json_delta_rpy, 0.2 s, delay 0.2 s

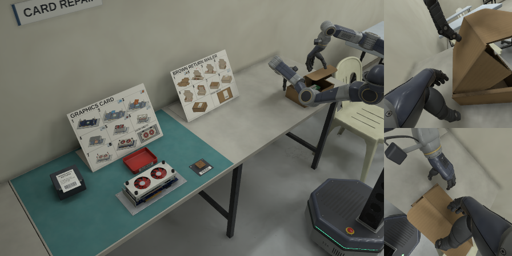R 501 -45 1011, -49 -4 -87, 87 9 -49, 84, tips 15 -3 124, 21 96 125, 4 96 125, -12 97 122, -28 97 106. L 615 46 885, -14 -14 -98, -26 96 -10, 84, tips 15 3 124, 21 -97 125, 4 -96 125, -13 -97 122, -27 -96 106. Base. Camera -362 1643 1988, 59 -50 -63, -65 -76 0

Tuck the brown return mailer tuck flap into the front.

{"right": {"position": {"x": -0.3, "y": -0.4, "z": 0.1}, "grip": 0.87}, "left": {"position": {"x": -0.3, "y": -0.3, "z": 0.2}}}
